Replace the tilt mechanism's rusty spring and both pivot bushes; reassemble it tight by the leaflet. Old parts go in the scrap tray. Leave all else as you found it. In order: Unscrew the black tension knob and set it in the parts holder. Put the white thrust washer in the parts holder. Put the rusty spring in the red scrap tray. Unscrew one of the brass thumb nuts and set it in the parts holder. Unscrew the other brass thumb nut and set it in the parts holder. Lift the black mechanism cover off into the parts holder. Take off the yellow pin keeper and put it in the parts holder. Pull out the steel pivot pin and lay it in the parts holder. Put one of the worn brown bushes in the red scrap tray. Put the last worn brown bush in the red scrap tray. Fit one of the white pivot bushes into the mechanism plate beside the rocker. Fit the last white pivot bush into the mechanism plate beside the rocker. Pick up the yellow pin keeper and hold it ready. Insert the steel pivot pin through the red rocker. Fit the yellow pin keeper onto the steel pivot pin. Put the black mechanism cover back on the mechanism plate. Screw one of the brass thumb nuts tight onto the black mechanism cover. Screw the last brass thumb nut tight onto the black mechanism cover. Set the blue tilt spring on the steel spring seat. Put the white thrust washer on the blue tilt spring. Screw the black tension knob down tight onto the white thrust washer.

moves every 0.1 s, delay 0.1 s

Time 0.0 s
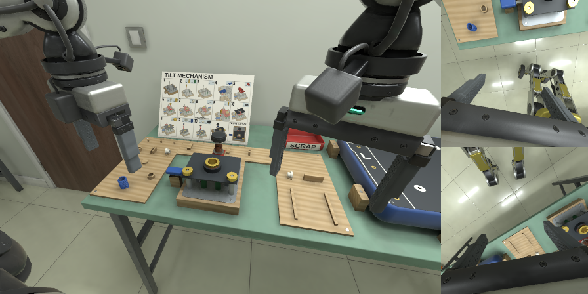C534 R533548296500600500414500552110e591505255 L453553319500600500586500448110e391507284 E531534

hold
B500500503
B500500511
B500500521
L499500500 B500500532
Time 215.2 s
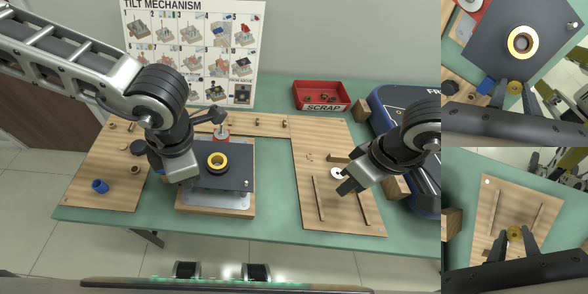C555 R573606294500600500409500458029e628530253 L482596295500600500533500406029e415516303 E502555

hold
L500500500500477500512
L500500500500460500490
L500500500500483500461e500499500
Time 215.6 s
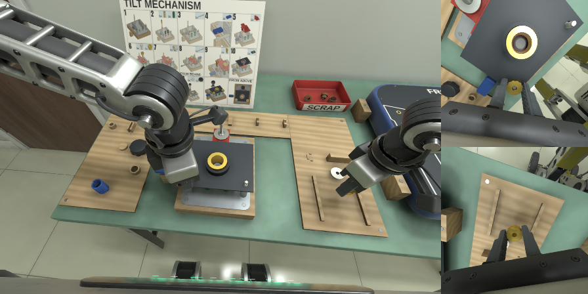C555 R573606294500600500409500458029e628530253 L482596295500600500551500414040e415517303 E502555

L500500500500519500500
L500500500500538500500
L500500500500539500500
L500500500500524500500
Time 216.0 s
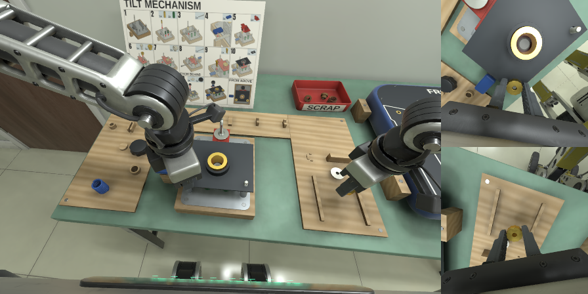C555 R573606294500600500409500458029e628530253 L482596295500600500529500404029e415516303 E502555

L500500500500510500500
hold
hold
L500500500500502500513
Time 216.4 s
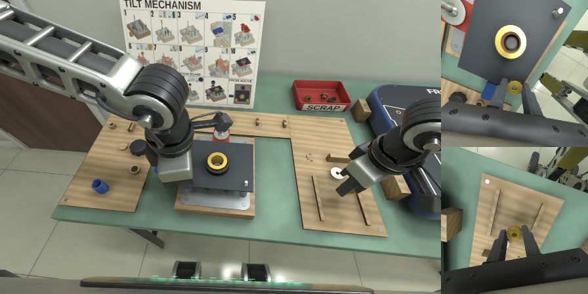C555 R573606294500600500409500458029e628530253 L482596295500600500516500401028e415517303 E502555

hold
hold
hold
R499499500500499500500
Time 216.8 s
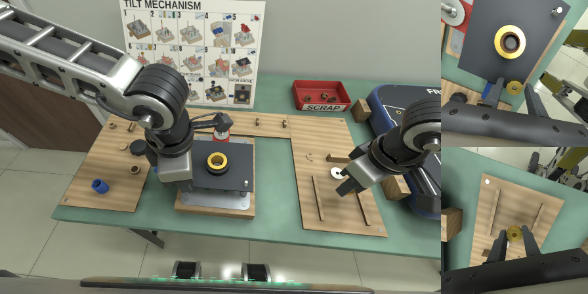C555 R573606294500600500409500458029e628530253 L482596295500600500515500401041e415517303 E502555

R493497500500496500500 L500495500
R484494500500493500500 L498489500500498500500
R470488499500487500500 L489484500500492500500e487488491
R458483499500482500500 L477484501500484500503e475488484
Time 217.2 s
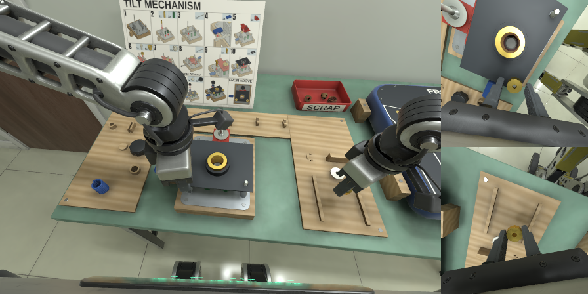C555 R568605294500600500413500451029e626529260 L482593295500600500517500401041e412514301 E502555

R450479499500477500500 L462490502500473500500e459494474
R446478499500475500500 L450500503500464500500e450504465
R443477498500475500500 L442511503500458500500e446513456
R443478498500475500500 L439518503500455500500e449519449
